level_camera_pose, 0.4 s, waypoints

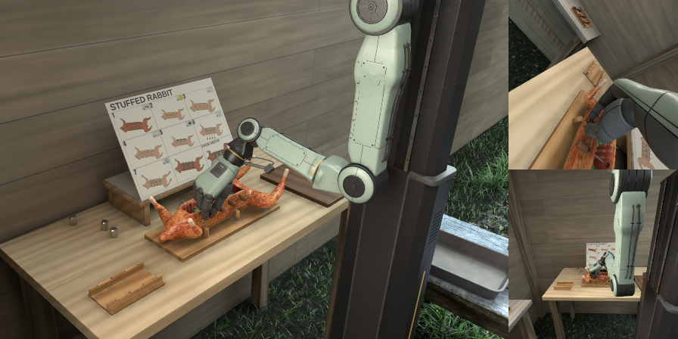R -97 748 1241, -20 96 17, -66 0 -75, 1, tips 21 41 149, 22 69 150, 8 54 75, -14 52 67. Base. Camera 839, 2 44 90, 100 -4 0
R476687560480596517434500425001t500500500i500500500m500500500r500500500 B500500500

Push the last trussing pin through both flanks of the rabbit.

R476687560480596518434500425003t500498500i500502500m500499501r500499501
